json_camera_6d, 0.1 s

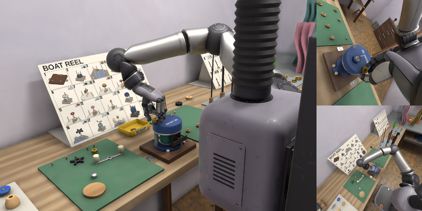R -9 38 810, 5 94 35, 94 7 -34, 14, tips 12 21 104, 13 58 106, 6 37 62, -8 34 56. Base. Camera 429, -5 -94 -35
{"arm": {"position": [-0.009, 0.038, 0.810], "rotation": [0.344, -0.342, 0.875, 0.938, 0.074, -0.339], "gripper": 0.014, "thumb": [0.012, 0.021, 0.104], "index": [0.013, 0.058, 0.106], "middle": [0.006, 0.037, 0.062], "ring": [-0.008, 0.034, 0.056]}, "base": [0.000, 0.000, 0.000]}

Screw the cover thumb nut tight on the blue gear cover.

{"arm": {"position": [-0.009, 0.039, 0.811], "rotation": [0.346, -0.342, 0.874, 0.937, 0.076, -0.342], "gripper": 0.007, "thumb": [0.012, 0.026, 0.104], "index": [0.013, 0.052, 0.106], "middle": [0.006, 0.037, 0.062], "ring": [-0.008, 0.034, 0.056]}, "base": [0.000, 0.000, 0.000]}
